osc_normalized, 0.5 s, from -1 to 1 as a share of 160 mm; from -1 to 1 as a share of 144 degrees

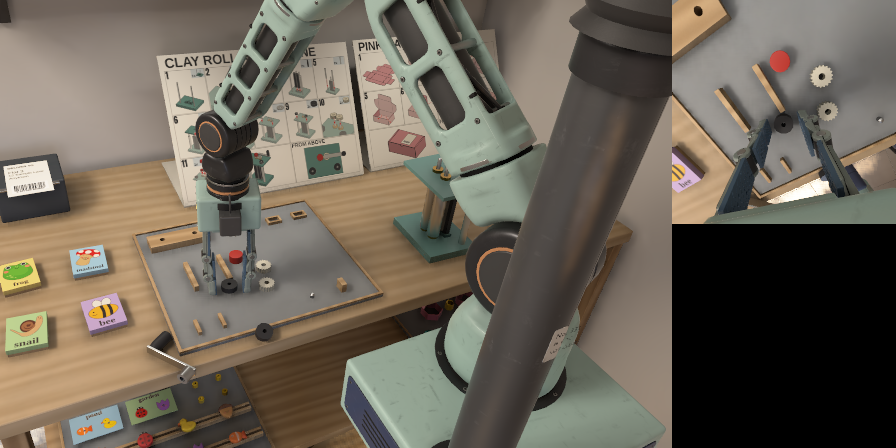R 457 175 30, 0 0 -100, -27 -96 0, 43. Base. Camera -280 430 698, 70 -43 -57, -47 -88 9

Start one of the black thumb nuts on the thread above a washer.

[0.003, 0.001, -0.001, 0.000, 0.000, 0.000, 1.00, 0.000, 0.000, 0.000]
